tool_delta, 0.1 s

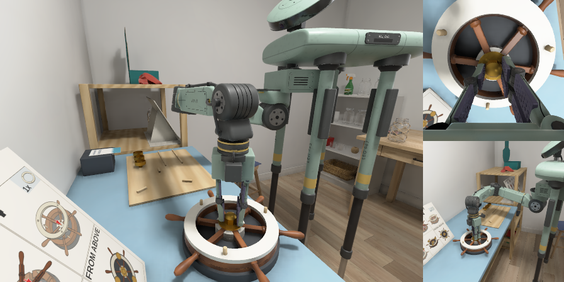R 44 275 374, 0 100 0, 100 0 -6, 27. Base. Camera 1144, 0 28 96, 100 0 0

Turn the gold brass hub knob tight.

R501500500500500555490 B500500500
